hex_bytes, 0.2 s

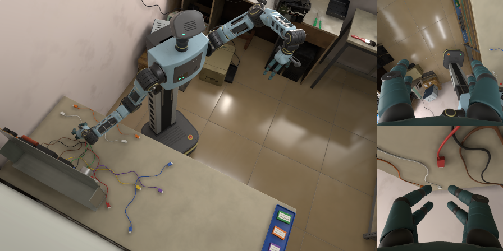R -556 1630 784, -54 66 52, -69 0 -72, 28, tips 19 -22 131, 19 22 131, -19 22 131, -19 -22 131. L 544 1089 909, 0 100 0, -77 0 -64, 112, tips 19 66 131, 19 -66 131, -19 -66 131, -19 66 131. Base. Camera 1730, 8 89 46, 100 -8 0

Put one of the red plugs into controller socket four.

8AD8028DF7F37D67DBBCC800800800800800800800800800800800800800800800800800800000800800800800800800800800800800800800800800800
